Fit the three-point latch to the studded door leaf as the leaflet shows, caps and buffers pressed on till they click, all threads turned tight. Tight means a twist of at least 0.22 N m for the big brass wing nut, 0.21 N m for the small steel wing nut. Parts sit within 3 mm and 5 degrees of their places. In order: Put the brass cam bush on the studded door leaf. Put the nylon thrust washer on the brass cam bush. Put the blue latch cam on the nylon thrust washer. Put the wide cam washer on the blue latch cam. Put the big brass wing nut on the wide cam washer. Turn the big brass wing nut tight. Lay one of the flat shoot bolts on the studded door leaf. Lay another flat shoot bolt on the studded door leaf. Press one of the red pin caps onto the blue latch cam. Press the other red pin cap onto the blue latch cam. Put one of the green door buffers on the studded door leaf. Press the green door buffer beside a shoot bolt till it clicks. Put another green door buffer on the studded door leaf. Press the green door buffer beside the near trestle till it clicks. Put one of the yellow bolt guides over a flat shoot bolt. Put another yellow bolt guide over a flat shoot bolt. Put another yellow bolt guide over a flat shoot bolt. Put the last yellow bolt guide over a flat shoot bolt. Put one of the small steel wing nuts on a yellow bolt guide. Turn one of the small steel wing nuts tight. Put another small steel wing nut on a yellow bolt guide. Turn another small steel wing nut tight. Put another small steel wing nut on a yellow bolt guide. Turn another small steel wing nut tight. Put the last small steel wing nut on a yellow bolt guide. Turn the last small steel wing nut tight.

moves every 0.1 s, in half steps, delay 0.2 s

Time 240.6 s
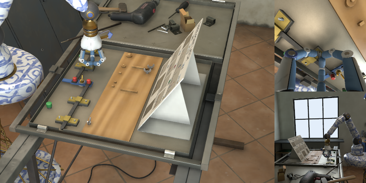C538 R452771655500600499505499400010t500482634i511507632m496508629e394654647

R506508500502442498500t500501498i503501500m492502503
R508508500502422500500t500498498i505503500m489503503
R506498500500434500500t500496499i506503500m490502502
R500488502500460500500t500496500
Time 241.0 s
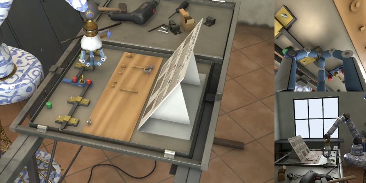C538 R453771656500600500523500403012t500484633i512507632m492509630e394654646

R498484502500482500500
R500482500t500499500
R500478500
R504480500500494500500
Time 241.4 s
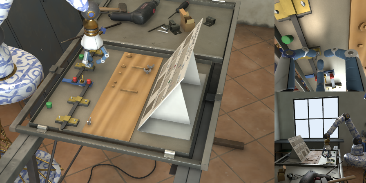C538 R453770656500600500554500416025t500479632i518510632m483511632e394654644

R516488499500482500500t500501500
R532496497500464500500
R544500494500444500500
R558502493500426500500
